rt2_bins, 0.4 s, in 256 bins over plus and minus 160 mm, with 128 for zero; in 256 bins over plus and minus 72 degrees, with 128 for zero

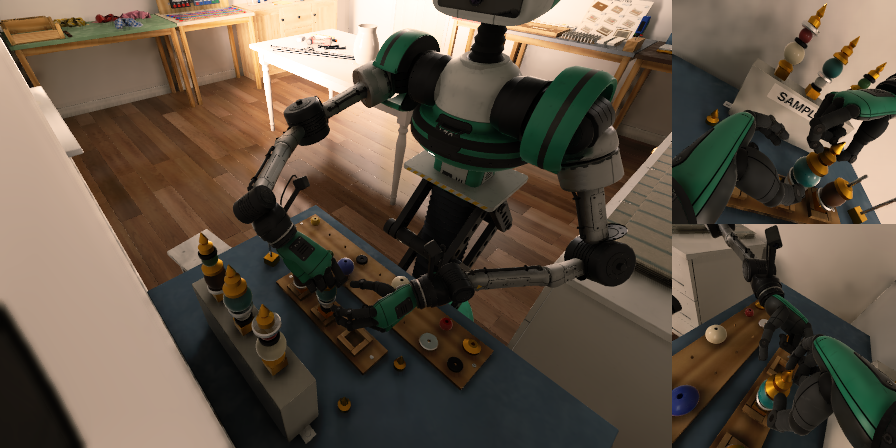R 497 14 137, -27 0 -96, -15 99 4, 20, tips 17 22 106, 17 72 108, 6 43 74, -10 40 66, -22 39 59. L 485 69 114, 32 -89 -33, -94 -34 1, 64, tips 15 -7 125, 24 -86 126, 6 -86 125, -10 -40 66, -21 -39 60. Base. Camera 797 381 702, -50 -56 -66, -75 66 1

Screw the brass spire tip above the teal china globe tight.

0 128 128 128 128 128 128 202 128 128 128 128 128 128 128 128 128 128 128 128 128 128 128 128 127 128 128 128 128 86 128 128 128 128 128 128 128 128 128 128 128 128 128 128 128 128 128 128
